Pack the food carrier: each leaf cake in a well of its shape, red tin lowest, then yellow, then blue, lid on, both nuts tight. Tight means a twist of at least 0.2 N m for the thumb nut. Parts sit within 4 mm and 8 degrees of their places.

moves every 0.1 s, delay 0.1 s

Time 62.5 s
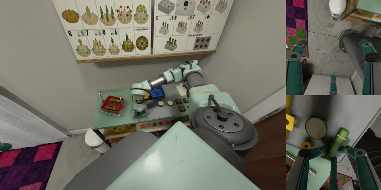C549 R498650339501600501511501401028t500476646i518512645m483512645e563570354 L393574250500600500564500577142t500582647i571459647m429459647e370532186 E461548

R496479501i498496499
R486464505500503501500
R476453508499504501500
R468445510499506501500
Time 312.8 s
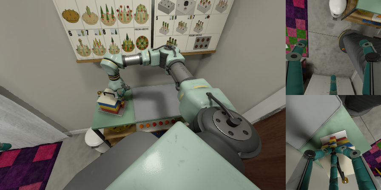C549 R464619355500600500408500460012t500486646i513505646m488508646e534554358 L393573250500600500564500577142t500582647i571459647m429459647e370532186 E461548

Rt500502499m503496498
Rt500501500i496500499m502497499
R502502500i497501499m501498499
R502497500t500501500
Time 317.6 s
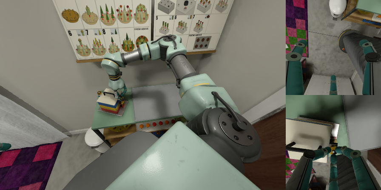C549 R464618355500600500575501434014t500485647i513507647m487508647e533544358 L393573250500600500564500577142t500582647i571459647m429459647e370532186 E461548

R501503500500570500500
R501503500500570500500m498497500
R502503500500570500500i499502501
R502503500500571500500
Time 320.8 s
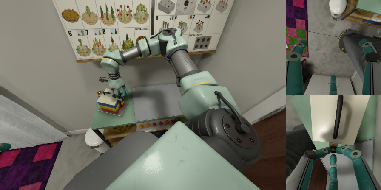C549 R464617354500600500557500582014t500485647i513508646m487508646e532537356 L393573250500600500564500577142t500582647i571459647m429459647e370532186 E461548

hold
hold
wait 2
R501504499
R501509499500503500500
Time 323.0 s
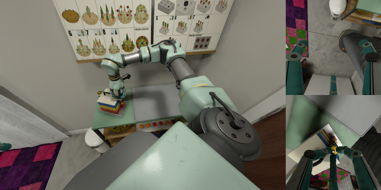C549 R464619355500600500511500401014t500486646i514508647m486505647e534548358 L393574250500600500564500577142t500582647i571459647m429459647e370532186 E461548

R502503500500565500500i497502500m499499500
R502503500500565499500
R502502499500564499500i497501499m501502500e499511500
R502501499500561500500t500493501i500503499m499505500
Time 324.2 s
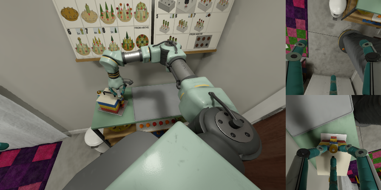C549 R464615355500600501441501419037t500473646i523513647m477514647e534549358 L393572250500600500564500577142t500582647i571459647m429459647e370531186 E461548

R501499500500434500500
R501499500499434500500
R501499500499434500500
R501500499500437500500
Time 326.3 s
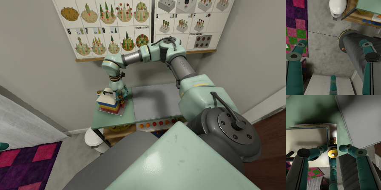C549 R465620355500600500569500428036t500474646i523513647m477513647e534545357 L393572250500600500564500577142t500582647i571459647m429459647e370531186 E461548

Rt500512500i490494500
Rt500506500i494497500m505497500
Rt500505497i494496496m508495495
Rt500513492i484491489m518489488
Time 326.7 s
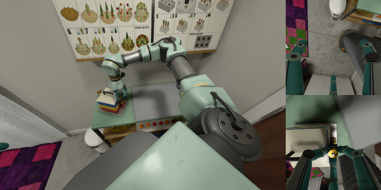C549 R464620355500600500569500428022t500481648i516509648m483510648e534545357 L393572250500600500564500577142t500582647i571459647m429459647e370531186 E461548

R501499499500501500500t500514491i483490488m519488487
R501498499500508500500i484492490
R501498499500515500500t500513493m517489489
R501498499500521500500t500513494
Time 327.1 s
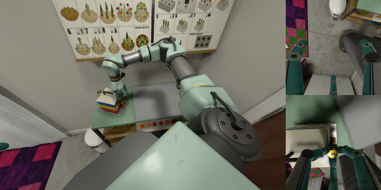C549 R465620354500600500567500426020t500482646i515508645m484509646e534546357 L393572250500600500564500577142t500582647i571459647m429459647e370531186 E461548

R501498500500523500500i484494491
R501497500500523500500t500515493i480493489m518486488
R501497500501523500500t500517491i477492487m519484486
R501497500501523500500t500519490i475491485m522482484
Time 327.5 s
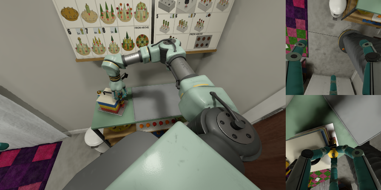C549 R464620354500600500546500411020t500482646i517507645m486511646e534547357 L393572250500600500564500577142t500582647i571459647m429459647e370531186 E461548

R501497500501523500500
R501497500500523500500t500518490m521481484
R501498500500524500500i474492485
R501498500500524501500
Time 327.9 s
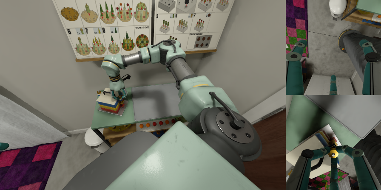C549 R464620354500600500520500402019t500483645i517507645m486511646e534548357 L393572250500600500564500577142t500582647i571459647m429459647e370531186 E461548

R501497500500523501500
R501497499500518500500i473493485m520478484
R501497499500513500500
R501498499500510500500i473494485m518477484
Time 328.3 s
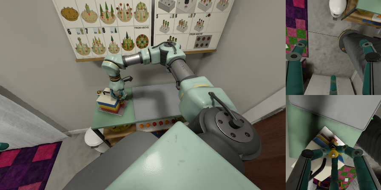C549 R464620355500600500494500400019t500483645i517507645m487513646e534550358 L393572250500600500564500577142t500582647i571459647m429459647e370531186 E461548

R501498500500508500500
R502498500500508500500i476491485m517476484
R502498500500507500500t500514493i482492490m516484488
R502498500500503500500t500505498i494497497m505493497
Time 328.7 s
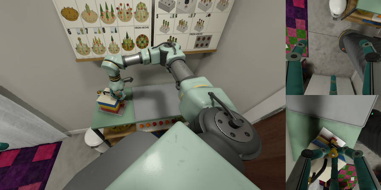C549 R464620354500600500484500401019t500482645i514510645m487512646e534550358 L393572250500600500564500577142t500582647i571459647m429459647e370531186 E461548

R502498500500499500500t500499500i501500500m499500500
R502498500500495500500t500498500i502501500m498500500
R502498500500493500500t500497500i502501500m497501500
R501498500500492500500t500496500i503502500m497501500
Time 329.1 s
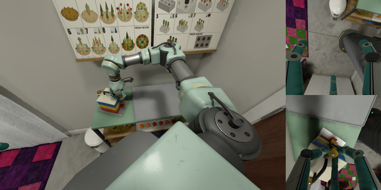C549 R465620354500600500483500401023t500480646i516511646m486514646e534550358 L393572250500600500564500577142t500582647i571459647m429459647e370531186 E461548

R501499500500493500500t500494501i506502501m493501500
R501499499500495500500m492500500
Ri505501500m494499500
Ri503501500
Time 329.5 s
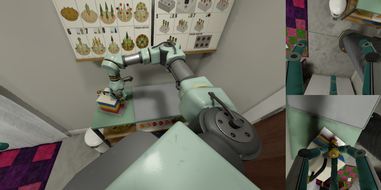C549 R464620355500600500491500400033t500475646i520513646m480515646e534550358 L393572250500600500564500577142t500582647i571459647m429459647e370531186 E461548

Rt500499500
hold
hold
R501499499500484500500
R501499499500469501500
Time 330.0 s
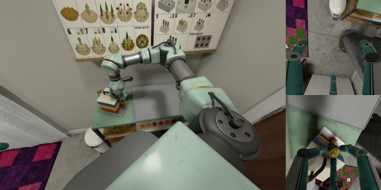C549 R465620355500600500492500400037t500473646i523514646m477514646e534550358 L393572250500600500564500577142t500582647i571459647m429459647e370531186 E461548

R501499499500457501500
R501499499500455500500
R501499500500454500500
R501499500500456500500
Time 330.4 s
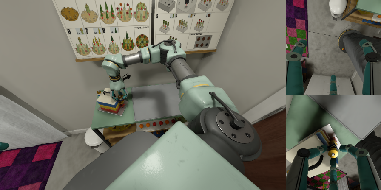C549 R464620354500600500534500406038t500473646i523514646m477514646e534548358 L393572250500600500564500577142t500582647i571459647m429459647e370531186 E461548

R501498500500469501500
hold
R501499499500495500500
R501499499
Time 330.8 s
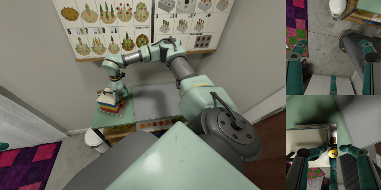C549 R464620355500600500568500427038t500473646i523514646m477514646e534546357 L393572250500600500564500577142t500582647i571459647m429459647e370531186 E461548

hold
Rt500504500i497498500m503498500
Rt500512500i490494500m510494500
hold
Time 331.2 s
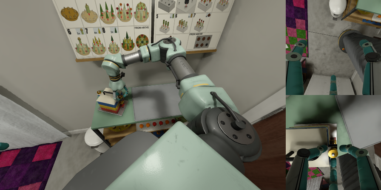C549 R464620355500600500569500428037t500474646i523514646m477514646e534546357 L393572250500600500564500577142t500582647i571459647m429459647e370531186 E461548

Rt500511500i490494500m510494500
Rt500502499i499499499m501499499
Rt500509495i490494494m511493494
Rt500517490i480488487m520487486
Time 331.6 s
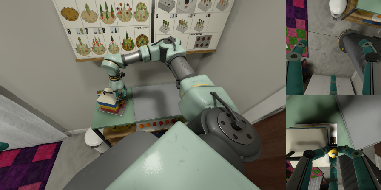C549 R464620355500600500569500428022t500482648i516510648m483510648e534546357 L393572250500600500564500577142t500582647i571459647m429459647e370531186 E461548

Rt500523487i474485482m527484481
R501498499500502500500m526484482
R501498499500508500500i476485483
R502498499500515500500
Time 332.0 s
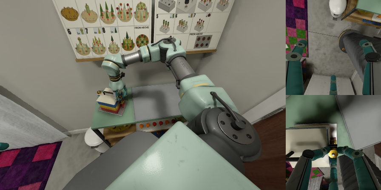C549 R464620354500600500569500427019t500483646i514510646m485510646e534546357 L393572250500600500564500577142t500582647i571459647m429459647e370531186 E461548

R502498499500520500500m524483483
R502498500500523500500
R502498500500524500500
R502498500501523500500i474488483m521480483
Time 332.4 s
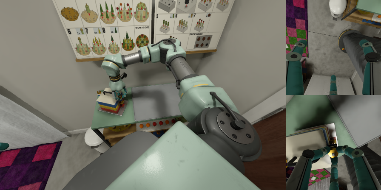C549 R464620354500600500553500415019t500483646i516507646m487512646e534547357 L393572250500600500564500577142t500582647i571459647m429459647e371531186 E461548

R502498500501519500500i473489483m519478484
R503498500500514500500i472491483m518477484
R503498500500510500500
R503498500500509500500i471492483m517476484
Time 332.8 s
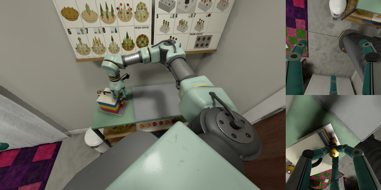C549 R464620354500600501532501405019t500483646i517506646m489513646e534548357 L393572250500600500564500577142t500582647i571459647m429459647e371531186 E461548

R501499499500498500500m516475484
R501499499500496500500
Ri471493483m516474484
hold
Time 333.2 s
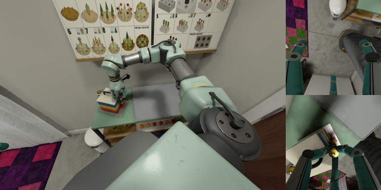C549 R464620354500600501531501405019t500483647i517506646m488513646e534548357 L393572250500600500564500577142t500582647i571459647m429459647e370531186 E461548

Rt501522488i471493483m516474484
R501499500500500500500t500515493i481493490m513483490
R502499500500496500500t500504498i495498498m503496498
R502499500500493500500t500499500i501500500m499501500
R501499500500490500500t500498500i502501500m498501500
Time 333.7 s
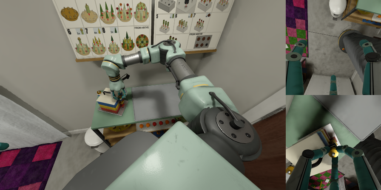C549 R464620354500600501533501406020t500482647i517507646m487513646e534548358 L393572250500600500564500577142t500582647i571459647m429459647e370531186 E461548

R501499500500490500500t500497500i503501500m497501500
Rt500495500i504502500m495502500
R501496499t500492500i506505500m492501500
R501489499t500494500i504504500m493500500
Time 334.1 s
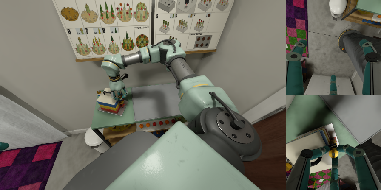C549 R464620355500600501544501410027t500478647i520509646m484514646e534548358 L393572250500600500564500577142t500582647i571459647m429459647e370531186 E461548

R500481499500499500500i502503500
R497473500500497500500
R492471502500493500500i500501500m499499500
R482477504500488500500
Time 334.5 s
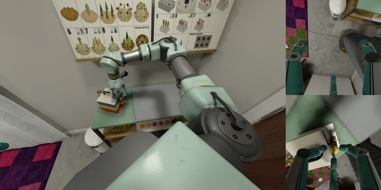C549 R464615354500600501545501411038t500473647i524513646m477514646e534545357 L393572250500600500564500577142t500582647i571459647m429459647e370531186 E461548

R474485506500483500500
R469492507500479500500
R468494508500478500500
R468495508501478500500
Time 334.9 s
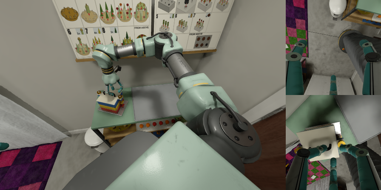C549 R456609357500600500560500420038t500472647i524513646m477513646e526540356 L393572250500600500564500577142t500582647i571459647m429459647e370531186 E461548

R469496507501478501500
R469497507501478501500
R469498508500478500500
R469501508500478500500
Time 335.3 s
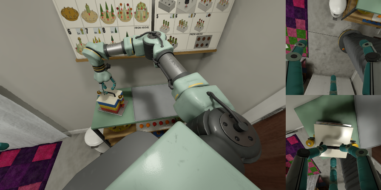C549 R444608359500600501579501439038t500472647i524513646m477513646e515539353 L393572250500600500564500577142t500582647i571459647m429459647e370531186 E461548

R469504507501478500500t500505500i496498500m503498500
R471507507501480500500
R474508506501482500500t500505500i496498500m503498500
R479507505501485500500t500505500i496498500m504498500
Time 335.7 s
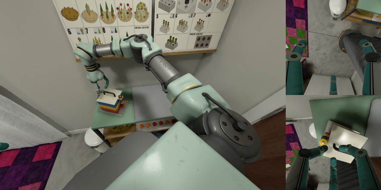C549 R433610362500600501592500462033t500476647i521512646m479512646e502541348 L393572250500600500564500577142t500582647i571459647m429459647e371531186 E461548

R484506504500488501500i496498500
R489504502500491501500t500502500i499499500m501500500
R494502502500494501500t500507497i492495497m507496497
Rt500501500i499500500m499500500
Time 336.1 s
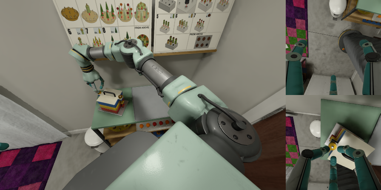C549 R426612364500600501597500477024t500481647i518510646m482511646e494543344 L393572250500600500564500577142t500582647i571459647m429459647e371531186 E461548

Rt500504498i495497498m505497498
Rt500497501i502501501m499500501
Ri502501501m500500501
hold
hold
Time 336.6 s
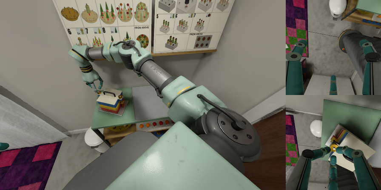C549 R425613364500600501598501480019t500482646i515508646m484509646e493544343 L393572250500600500564500577142t500582647i571459647m429459647e371531186 E461548

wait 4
R503503499t500504500i497498500m503498500
R503507499501497500500t500506498i492496497m507496497
R503508499501478500500t500502500i498499500m502499500
R503504499501457499500t500505498i492496497m507496497
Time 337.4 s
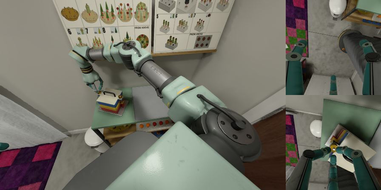C549 R425614364500600502598501482013t500485645i512507645m488507645e493544343 L393572250500600500564500577142t500582647i571459647m429459647e371531186 E461548

R503501499500442499500t500512494i485491491m515491491
R502499499500436499500t500501499i498499499m502499499
R502499499500435499500t500505498i494496496m506496497
R501498499500434499500t500494503i507505504m494505504
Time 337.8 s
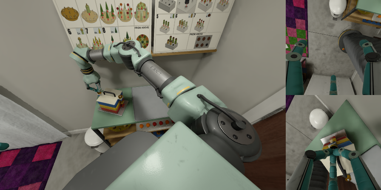C549 R426615364500600502588499547001t500490643i507503643m493503643e493544343 L393572250500600500564500577142t500582647i571459647m429459647e371531186 E461548

R502498499500434499500t500495503i506504504m494504504
R502498499500434499500
R502498500500434499500
R502500500500438499500
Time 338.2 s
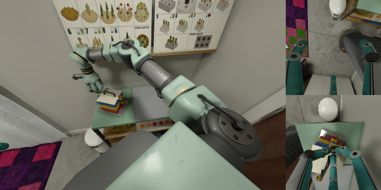C549 R426615364500600502528498596013t500485646i512507646m488507646e493543343 L393572250500600500564500577142t500582647i571459647m429459647e371531186 E461548

R502505500500457500500
R502509499500481500500
R503508499500516500500
R502504499500544501500
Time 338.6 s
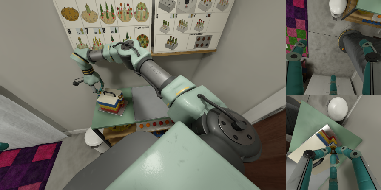C549 R426617364499600502483498599013t500485646i513507647m487507646e493544343 L393572250500600500564500577142t500582647i571459647m429459647e371531186 E461548

R502504498499562501500
R501504498499568502500
R501504498499570502500m497498502
R501504497499570502500m496497502
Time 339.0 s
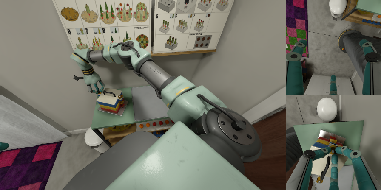C549 R425617365499600502550498587014t500485646i513507647m490511645e492544343 L393572250500600500564500577142t500582647i571459647m429459647e370531186 E461548

R501504497499571501500
R501504497499571501500
R500504497500570501500m494496503
R500504497500570501500m493496503
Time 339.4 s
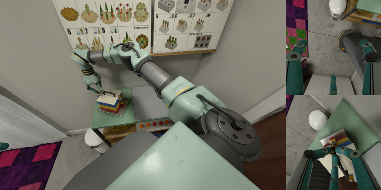C549 R426617365500600502598500521013t500485646i513507647m491511645e492545343 L393572250500600500564500577142t500582647i571459647m429459647e370531186 E461548

R500503498500570501500m492496503
R500503499500571502500m491496504
R500503499500571502500m490495504
R501503499500571501500m489495504
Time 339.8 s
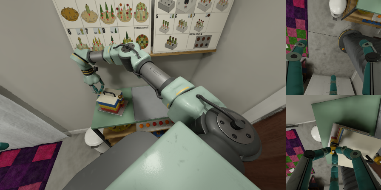C549 R425617365500600502581501442012t500485646i513507647m492510645e492546343 L393572250500600500564500577142t500582647i571459647m429459647e370531186 E461548

R501503499500570501500m487495504
R501503500501570501500m486495504
R500503500501570501500m485495504
R500503501501570501500m484495504
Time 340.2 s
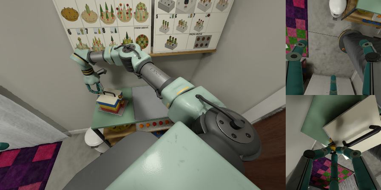C549 R425617364500600501512501401012t500485646i513508647m492508645e492547344 L393572250500600500564500577142t500582647i571459647m429459647e370531187 E461548

R501503501500571501500m483495504
R502504501500571501500
R503504501500571501500m486500504e499513500 Le499500502
R503504501500571501500m487501504
